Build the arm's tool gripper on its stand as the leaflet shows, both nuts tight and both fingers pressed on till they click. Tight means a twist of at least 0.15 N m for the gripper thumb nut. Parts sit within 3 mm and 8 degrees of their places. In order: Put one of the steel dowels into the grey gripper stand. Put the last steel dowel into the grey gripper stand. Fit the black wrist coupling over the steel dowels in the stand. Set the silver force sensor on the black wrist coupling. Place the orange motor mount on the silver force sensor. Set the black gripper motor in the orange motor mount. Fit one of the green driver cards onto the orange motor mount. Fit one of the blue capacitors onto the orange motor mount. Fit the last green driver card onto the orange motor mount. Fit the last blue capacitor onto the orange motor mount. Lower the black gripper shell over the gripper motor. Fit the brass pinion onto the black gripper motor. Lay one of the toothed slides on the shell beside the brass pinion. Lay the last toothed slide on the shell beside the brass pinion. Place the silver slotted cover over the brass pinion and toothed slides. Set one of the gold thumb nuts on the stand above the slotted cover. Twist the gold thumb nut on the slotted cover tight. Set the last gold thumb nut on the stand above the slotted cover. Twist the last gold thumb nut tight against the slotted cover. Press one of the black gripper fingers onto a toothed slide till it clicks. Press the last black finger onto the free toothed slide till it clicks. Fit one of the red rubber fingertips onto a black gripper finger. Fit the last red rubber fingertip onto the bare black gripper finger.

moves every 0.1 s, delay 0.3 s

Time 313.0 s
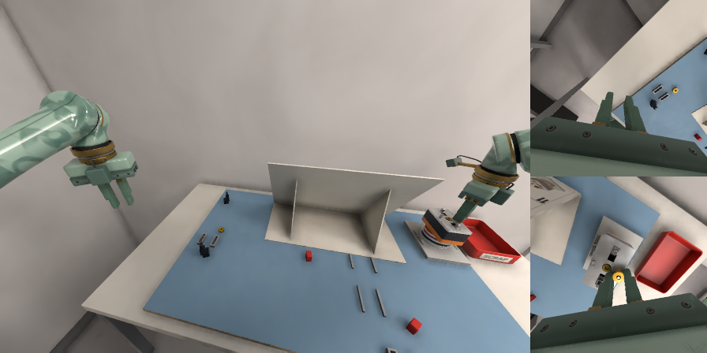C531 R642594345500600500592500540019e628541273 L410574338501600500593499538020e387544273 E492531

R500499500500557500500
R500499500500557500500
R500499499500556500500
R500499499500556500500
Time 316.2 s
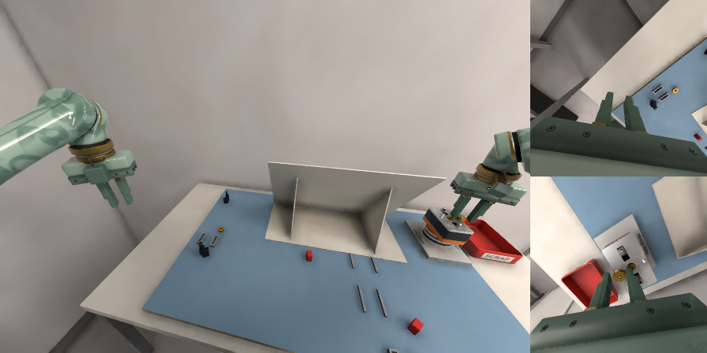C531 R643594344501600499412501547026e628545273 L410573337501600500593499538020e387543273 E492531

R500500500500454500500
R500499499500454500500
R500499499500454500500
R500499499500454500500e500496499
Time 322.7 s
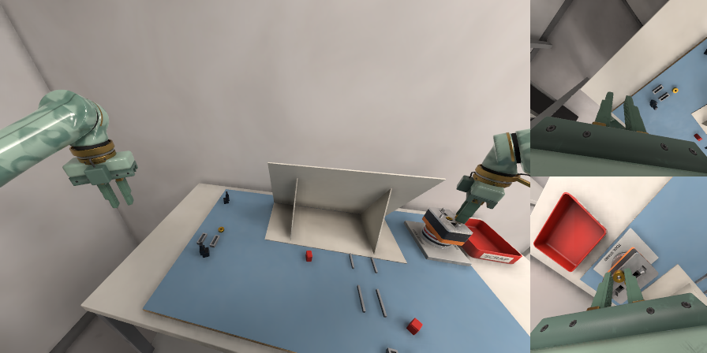C531 R642594344501600499429500430019e628545273 L410574338501600500593499538020e387543273 E492531

R500499500500509500500
R500499500500517500500
R500499500500521500500
R501499499500520500515
R501499499500513500508
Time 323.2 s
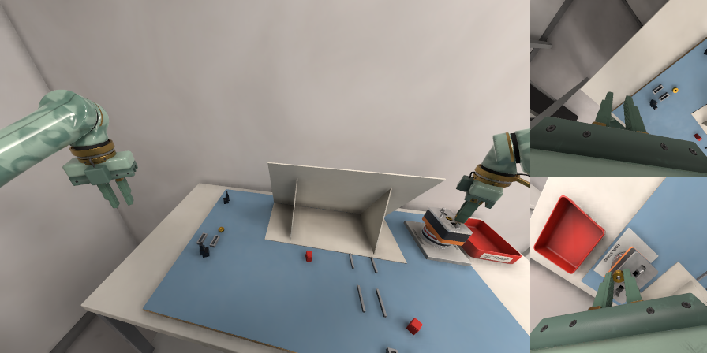C531 R642594345501600499424500435019e628545274 L410574338501600500593499538020e387543273 E492531

R500499499500506500500
hold
hold
hold
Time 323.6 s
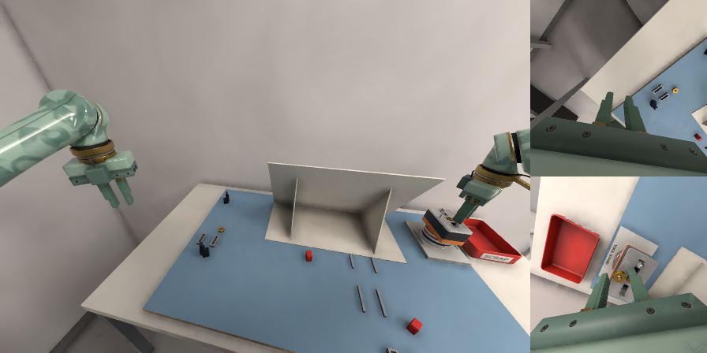C531 R643594344500600499411500454027e628545273 L410574338501600500593499538020e387543273 E492531

R500500500500500500473
hold
hold
hold
R500500500500504500500
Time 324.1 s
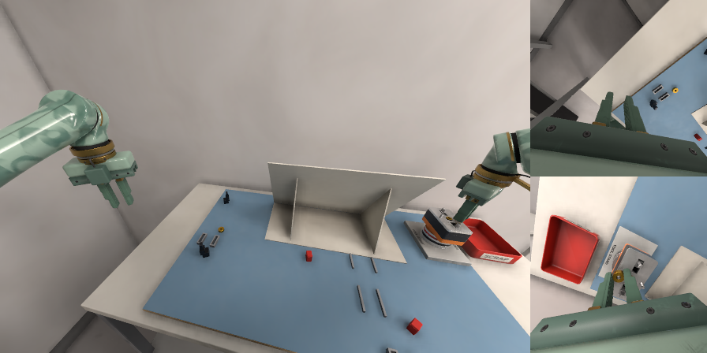C531 R642594344500600499411500455019e628545274 L410574338501600500593499538020e387543273 E492531

R501500500500511500500
R501500500500517499500
R501500500500519499500
R501500500500517500500
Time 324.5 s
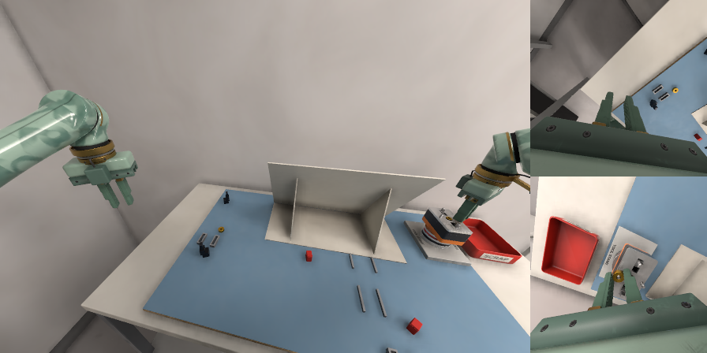C531 R642594345500600499409500458019e628545274 L410574338501600500593499538020e387543273 E492531

R501500499500512500500
R501500500501509500500
R500500500500498500500
hold
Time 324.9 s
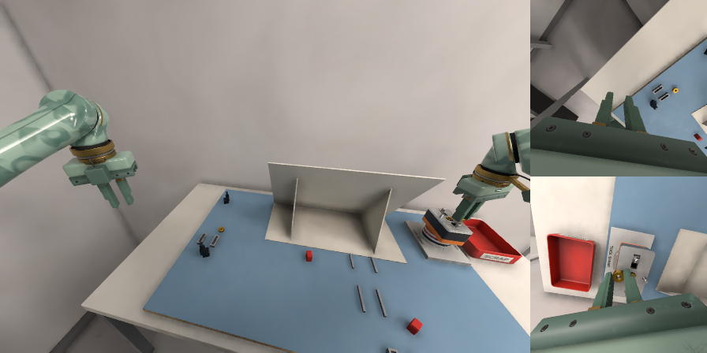C531 R642594345501600499402500481019e628546274 L410574338501600500593499538020e387543273 E492531

hold
hold
hold
R500500499500499500514
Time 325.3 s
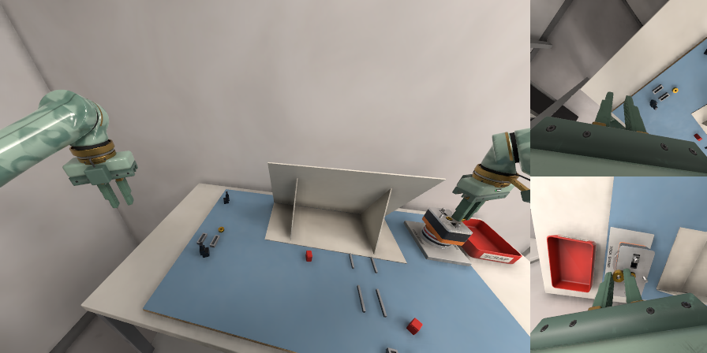C531 R642594345501600499402500481019e628546274 L410574338501600500593499538020e387543273 E492531

R500500499500499500508
hold
R500499500
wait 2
R500495499
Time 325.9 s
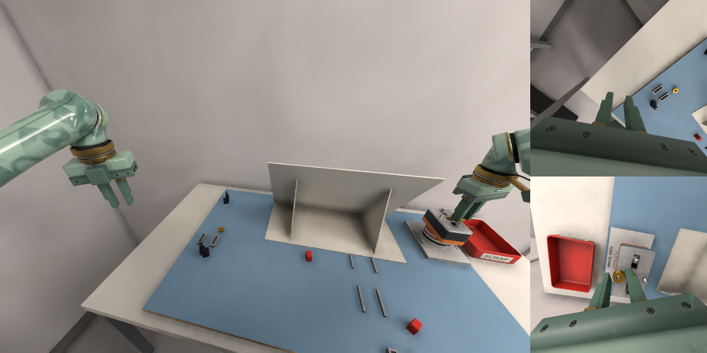C531 R642594344501600499402500480027e628546274 L410574338501600500593499538020e387543273 E492531

R500490498
R498486494500497500500
R495486489499494500500
R493491482499490500500
R490498476498486500509
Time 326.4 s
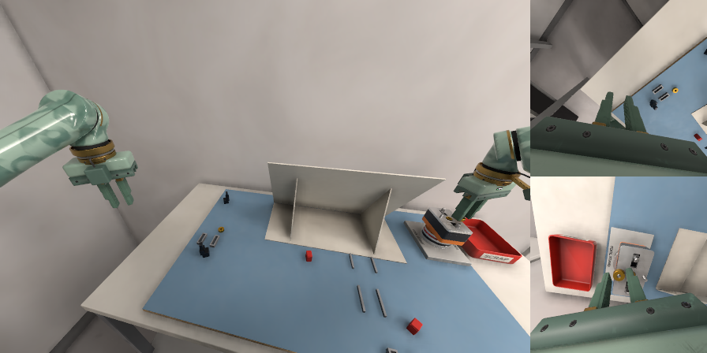C531 R642593344501600499402500480027e628545274 L410574338501600500593499538020e387543273 E492531

R486502470497483499500
R483504468497480499500
R480504468497479499500
R479504470497478499500
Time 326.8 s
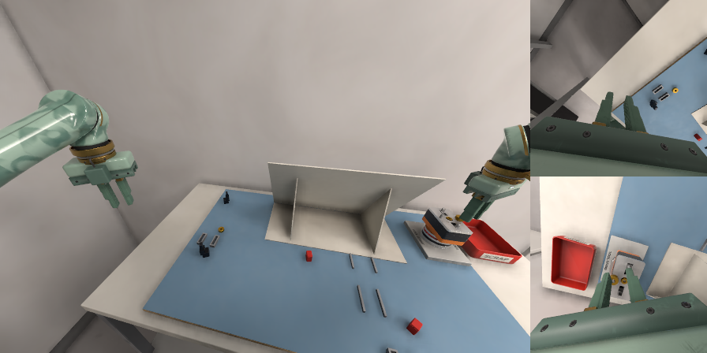C531 R639589338501600498406500467034e631544267 L410574338501600500593499538020e387543273 E492531

R478505472497478499500
R477505474497478499500
R476504476497478498500
R475504478498479498500
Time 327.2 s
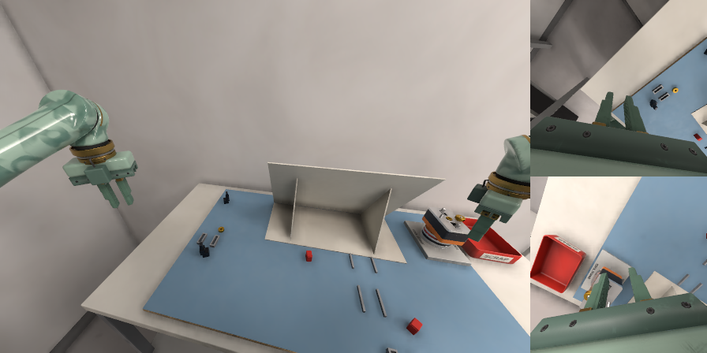C531 R632590325505600495419501441036e636545256 L410574338501600500593499538020e387543273 E492531

R473504480498479498500
R472504482498478498500
R471504485498478498500
R470505487498479498500
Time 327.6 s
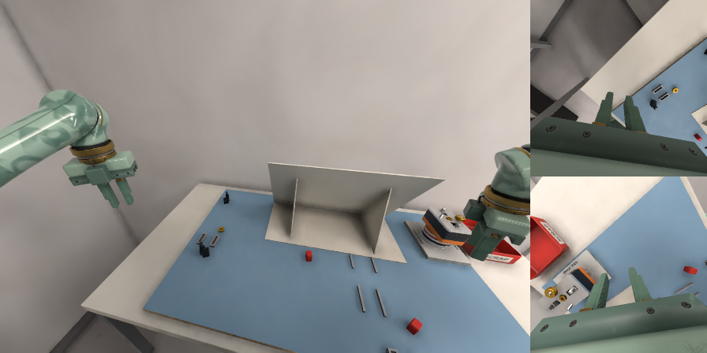C531 R622592315510599494442501419036e637544249 L410574338501600500593499538020e387543273 E492531

R468505489498479498500
R467504491499478498500
R466504494499478498500
R464504495500479497500
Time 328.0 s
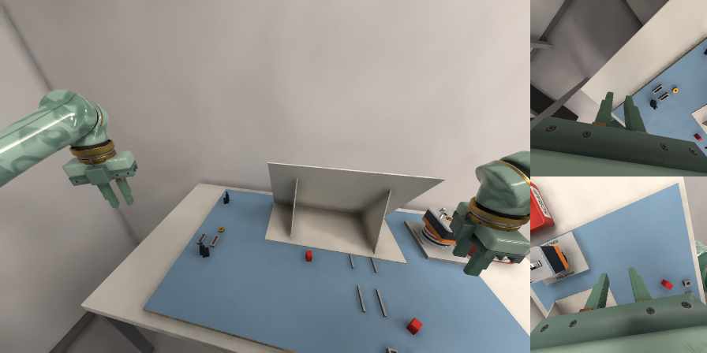C531 R610594309515599496470501405036e638544248 L410574338501600500593499538020e387543273 E492531

R463504497500479497500
R462504499500478498500
R460504502500478498500e487501534
R459504504501479498500e485500536
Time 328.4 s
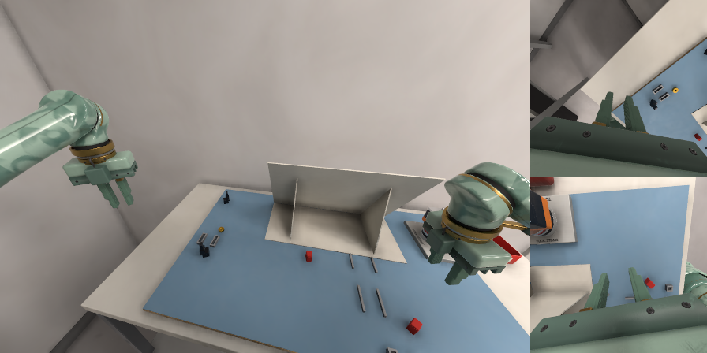C531 R596596306520598500501500400036e636545254 L410574338501600500593499538020e387543273 E492531

R458504506501479497500
R457504507501479497500
R455503510502478498500
R454504511502478499500
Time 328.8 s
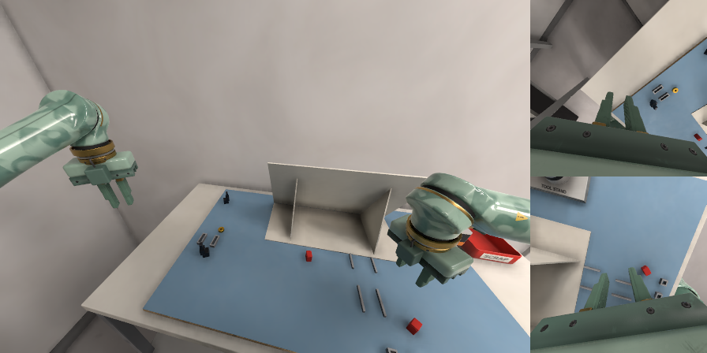C531 R579598307523597508532500405036e631546268 L410574338501600500593499538020e387543273 E492531

R453504513502479499500
R451504516502479498500
R449504518502479498500
R448504519502478499500e458495529
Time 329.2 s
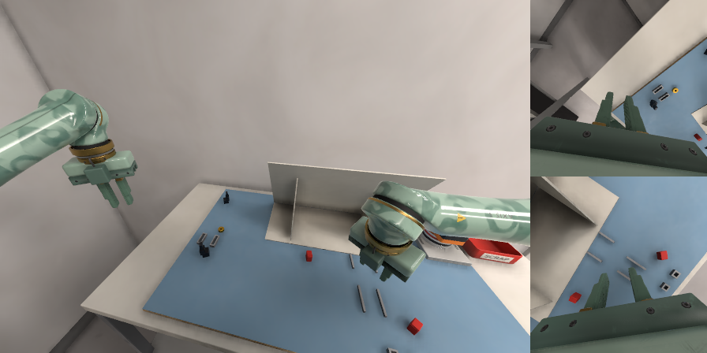C531 R560600310522596517560500420036e619547286 L410574338501600500593499538020e387543273 E492531

R447504521502478499500e456491526
R445503524503478500500e456494522
R443504525503479500500
R442504527503479500500
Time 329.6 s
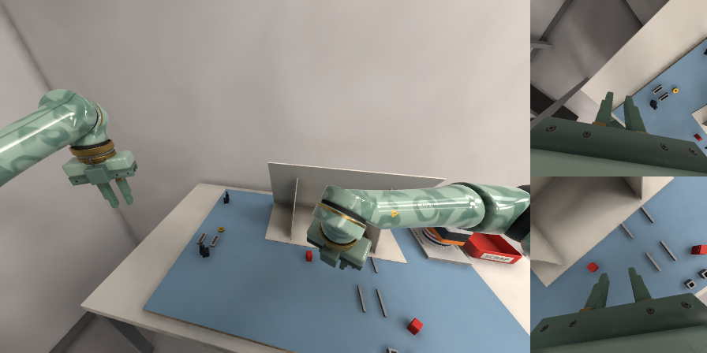C531 R539602317519595525582499442036e601547300 L410574338501600500593499538020e387543273 E492531

R441504529503478500500e455495512
R440503532504478501500e454495509
R438502534504478501500
R437504534503478501500
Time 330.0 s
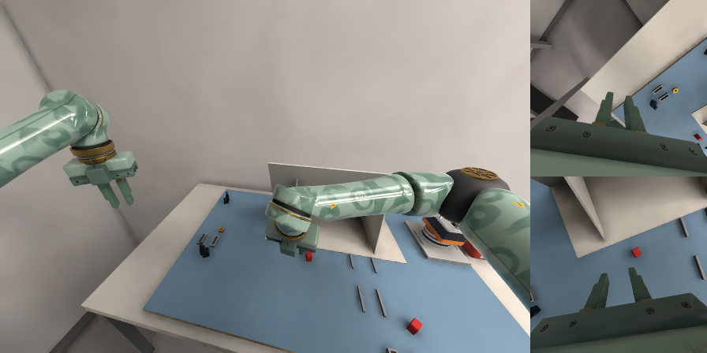C531 R515604327511594533595499470036e582545309 L410574338501600500593499538020e387544273 E492531

R437504536504479502500
R438505536504480502500
R446509532503482502500
R457513527503486502500
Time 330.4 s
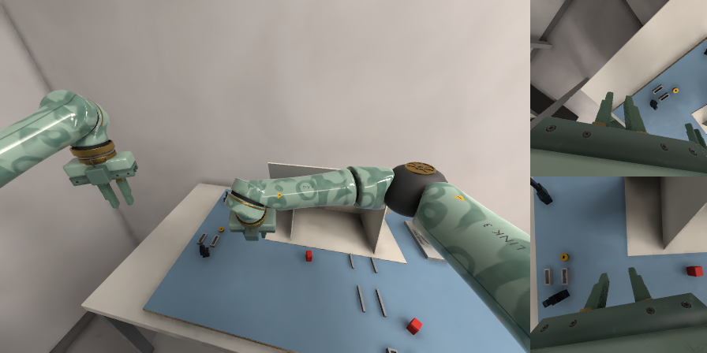C531 R489606341500592539600499501036e561545312 L410574338501600500593499538020e387544273 E492531

R471513520502490502500
R482509513502494501500
R492504506
hold
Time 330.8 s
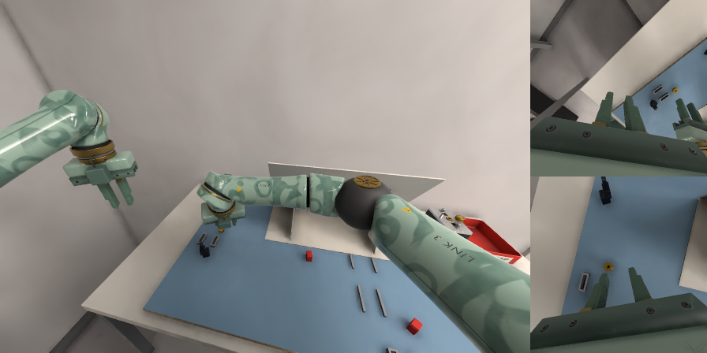C531 R466610353489591540597500526036e541551309 L410574338501600500593499538020e387544273 E492531

hold
R501500501500500501500
hold
R501499500
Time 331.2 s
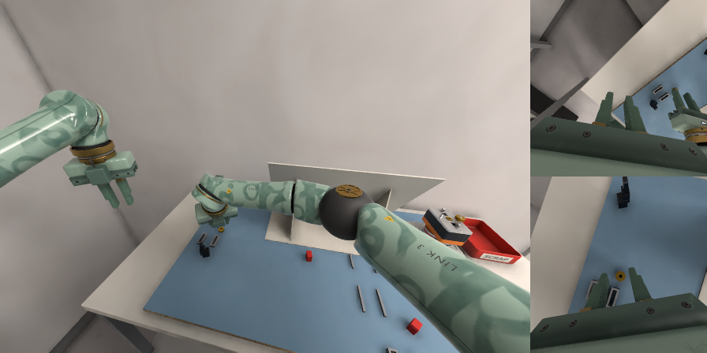C531 R461613356487590541595500531036e536553307 L410574338501600500593499538020e387544273 E492531

R501500499
R501505500
R500510500
R499513500
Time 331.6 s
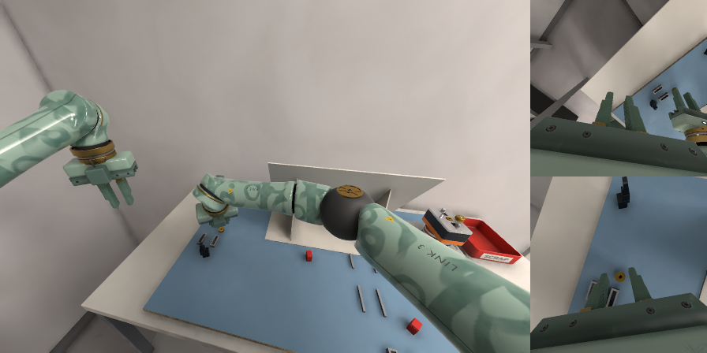C531 R461613357486590541595500532036e536554307 L410574338501600500593499538020e387544273 E492531

R499513500
R500509500
R500504500
hold
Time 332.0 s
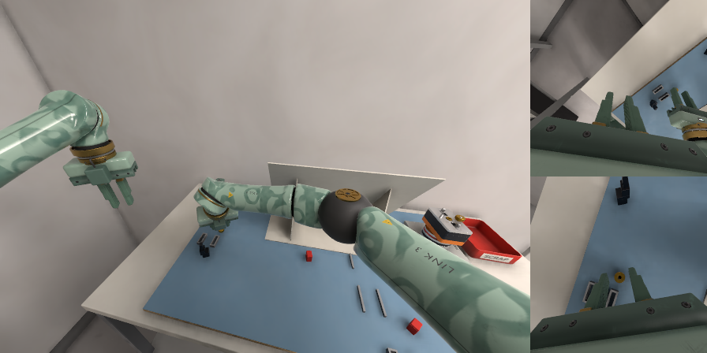C531 R461616357486590541595501531036e536556307 L410574338501600500593499538020e387544273 E492531

R500500499
R501500499501500500464
hold
hold
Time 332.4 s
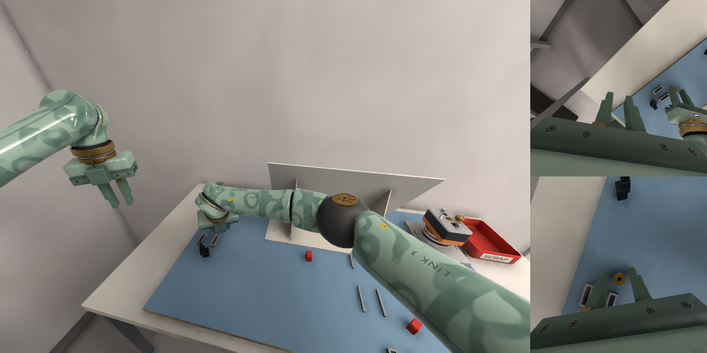C531 R461619357486590541595501531036e535557306 L410574338501600500593499538020e387544273 E492531

hold
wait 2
R505494496500499500500
R512489492500498500500
R524482485500497500500
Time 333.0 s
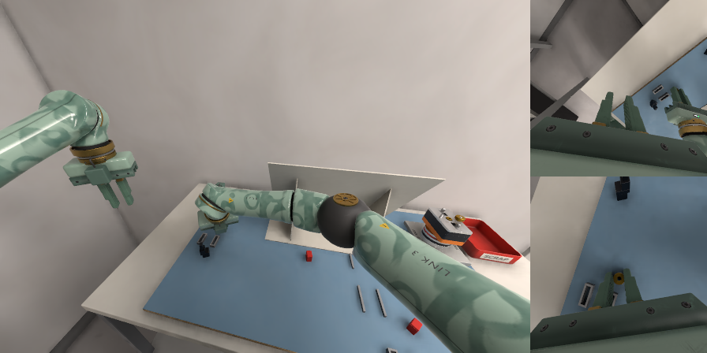C531 R461619357486590542595500531019e536557307 L410574338501600500593499538020e387544273 E492531

R534479478499497500500
R546481471499495500500
R555487466499494499500
R560492464499493499500
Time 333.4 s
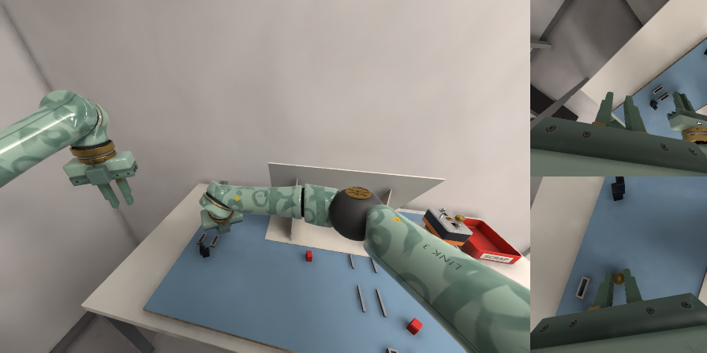C531 R466615354485590542594500534019e544555309 L410574338501600500593499538020e387544273 E492531

R560493465499493499500
R560494465499493499500
R559494467499493500500
R557494470499493500500
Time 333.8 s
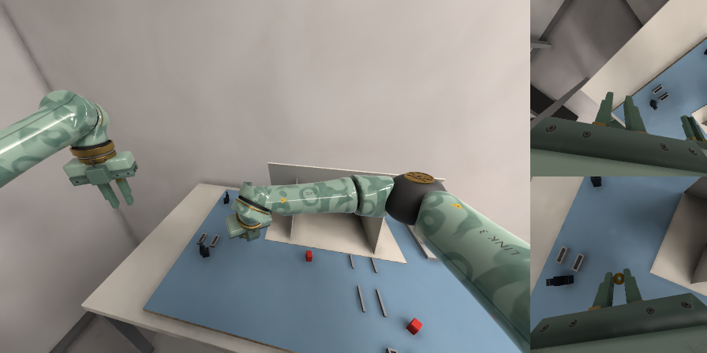C531 R487609341481589541591500542019e569549311 L410574338501600500593499538020e387544273 E492531

R556494472499493499500
R554494474499493499500
R553494476499493499500
R552494478500493500500
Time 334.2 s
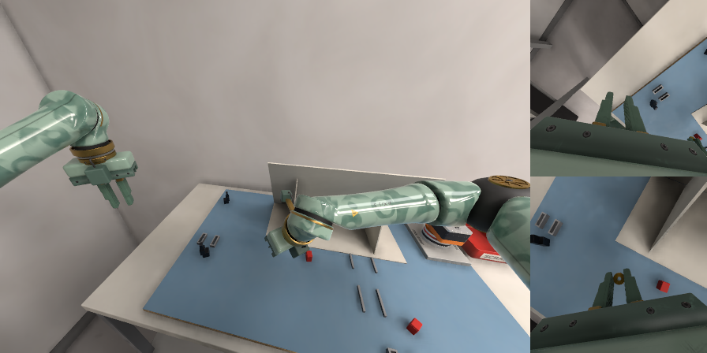C531 R512606328477589538586501551019e597547303 L410574338501600500593499538020e387544273 E492531

R551494480500493500500
R549494482499493500500
R548494484499493499500
R546494487500493499500
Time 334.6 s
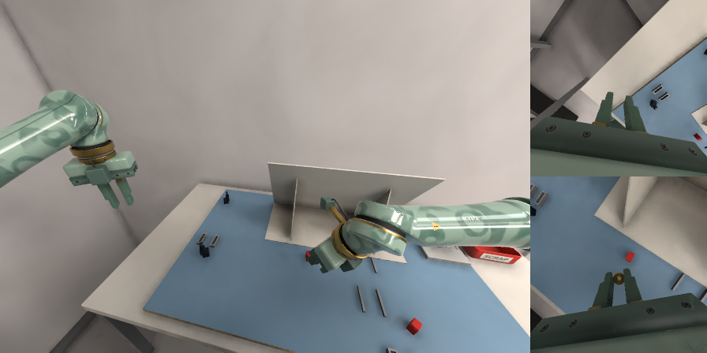C531 R534604318473590536581500559019e620546285 L410574338501600500593499538020e387544273 E492531

R545493489500493500500
R544493491500493500500
R543494492500493500500
R541494494500493500500e506504457
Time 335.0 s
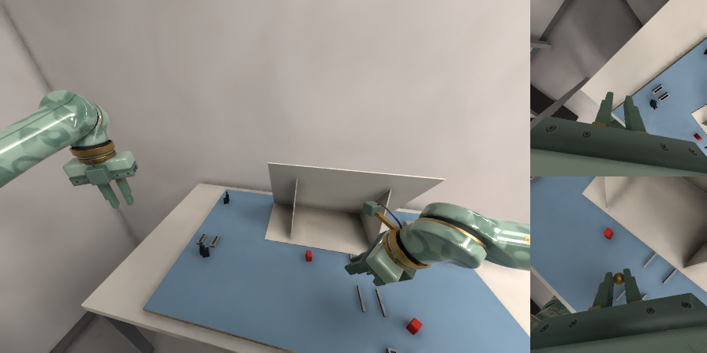C531 R554601312471590533574500567019e634546260 L410574338501600500593499538020e387544273 E492531

R540494497500493500500e502506465
R538493499500493499500
R537494501499493499500
R536494503499493500500
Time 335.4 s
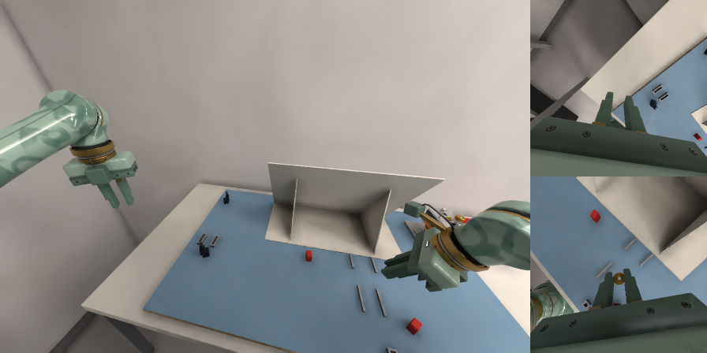C531 R572599309467590530567500574019e639547239 L410574338501600500593499538020e387544273 E492531

R534494504500493500500
R533494506500493499500
R532494508500493499500
R530494511500493500500
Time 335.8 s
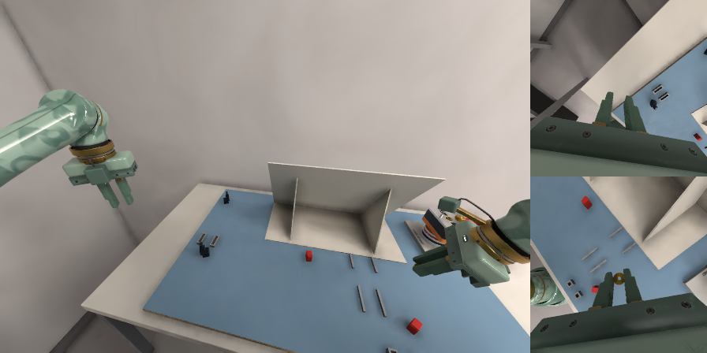C531 R588596309465590525559500581019e639547229 L410574338501600500593499538020e387543273 E492531

R529494513500493500500e501501510
R528493515500493500500
R527493517500493499500
R525494519500493499500
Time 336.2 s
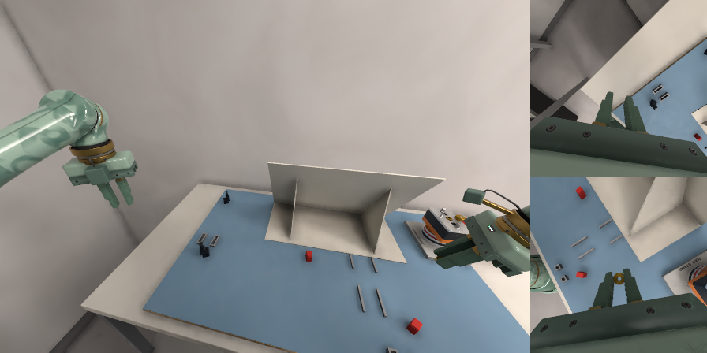C531 R601594313462590522550500586019e639546230 L410574338501600500593499538020e387543273 E492531

R523494521500493499500
R522494523500493499500
R521494525501494499500
R520494527501494500500
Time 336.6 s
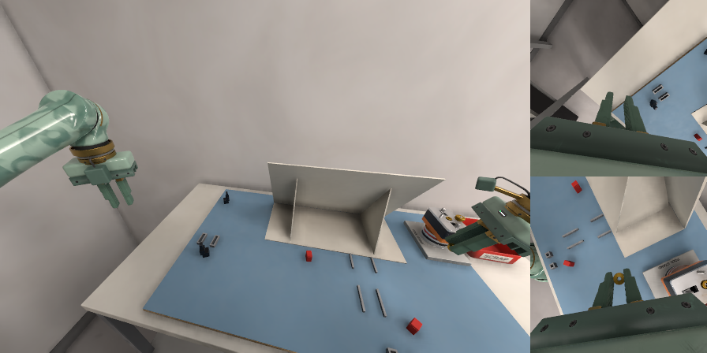C531 R612591320460590517541501591019e639546237 L410574338501600500593499538020e387544273 E492531

R519493528500493500500
R517494530500493499500
R516495531500494499500
R512497527501495499500
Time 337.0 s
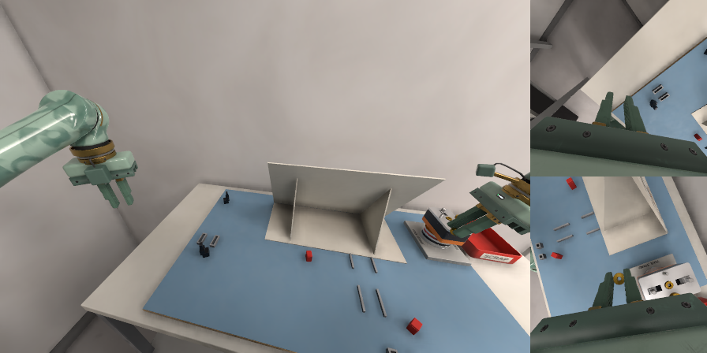C531 R621589330459590513532501595019e637545250 L410574338501600500593499538020e387544273 E492531

R509499522501496499500
R506502516500497499500
R504504510500498499500
R502503504
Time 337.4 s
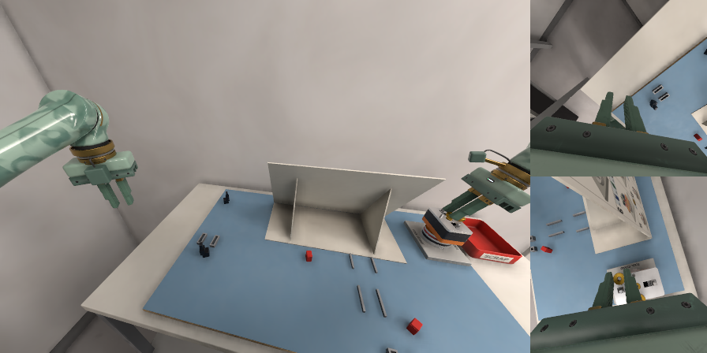C531 R628587342457590509523501597019e631544267 L410574338501600500593499538020e387543273 E492531

R501501501
hold
hold
R500500499
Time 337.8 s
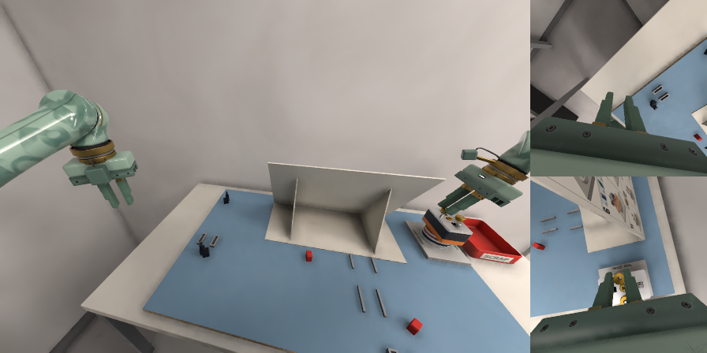C531 R629588347458590508520501598019e627543274 L410574338501600500593499538020e387543273 E492531

R500501499
R500503499
R499503500
R500502500
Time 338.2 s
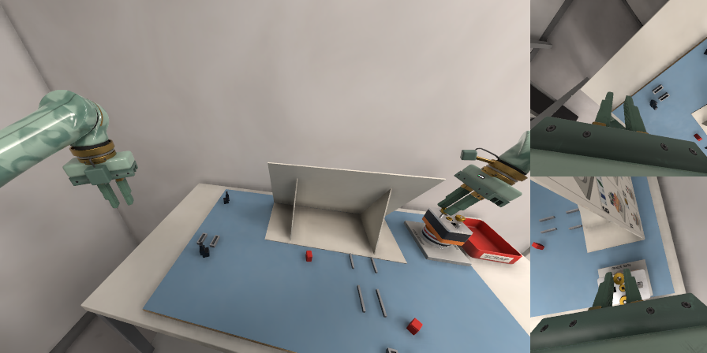C531 R630589347458590508520501598019e627543275 L410574338501600500593499538020e387543273 E492531

R500502500
R500502499
R500502499
R500503499
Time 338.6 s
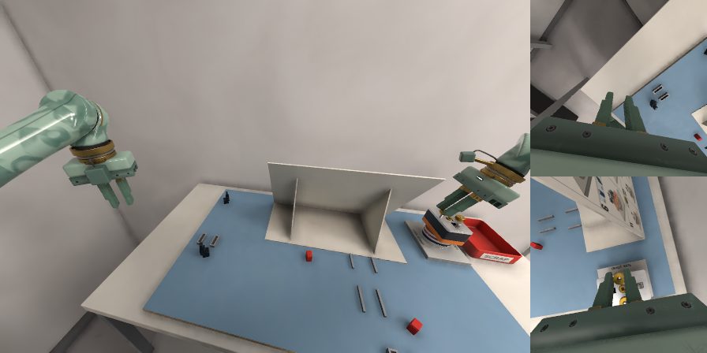C531 R629590347458590508520501598019e627544275 L410574338501600500593499538020e387543273 E492531

R500504500
R500504500
R500503500
R501502499
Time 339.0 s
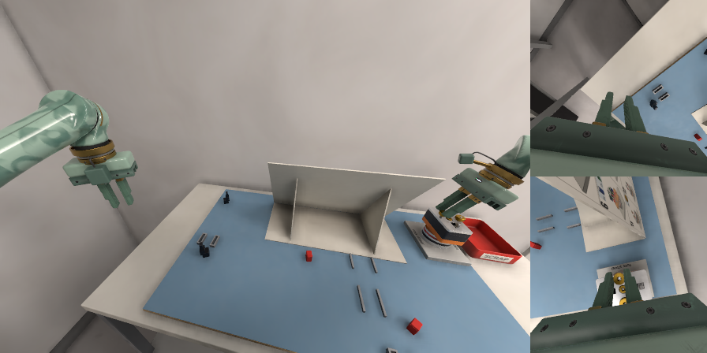C531 R629591347458590508520501598019e627544274 L410574338501600500593499538020e387543273 E492531

hold
hold
R501501500500500500514
R500501500500500500508
hold
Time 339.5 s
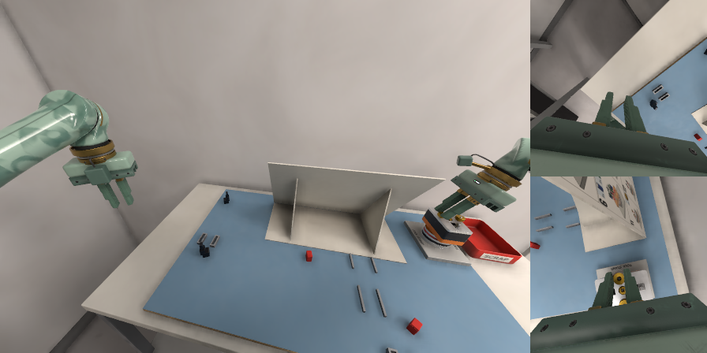C531 R629593347457590508520501598019e627545275 L410574338501600500593499538020e387543273 E492531

R500499499
R501499499499500496500
R501500499498500490500
R500501499498500486500
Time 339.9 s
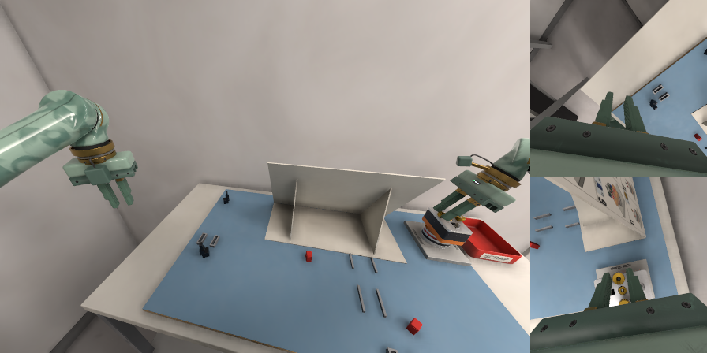C531 R629593347457590508520501598027e627545275 L410574338501600500593499538020e387543273 E492531

R501500499497500485500
R502500499497500485500
R502500500497500485500
R501500499497500485500
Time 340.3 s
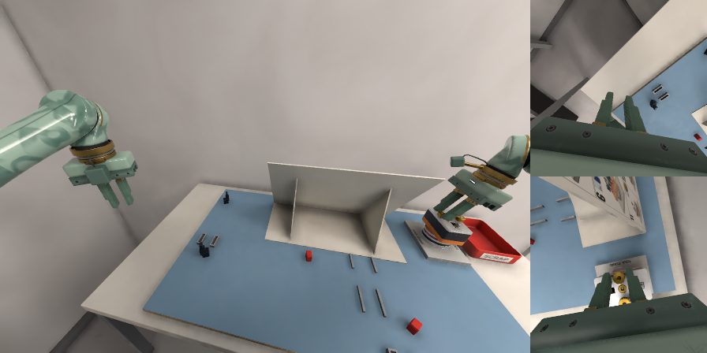C531 R630593347468595506520501598027e628544273 L410574338501600500593499538020e387543273 E492531

R501500499497500485500
R501500499498500488500e499494501
R501499500499500494500
hold
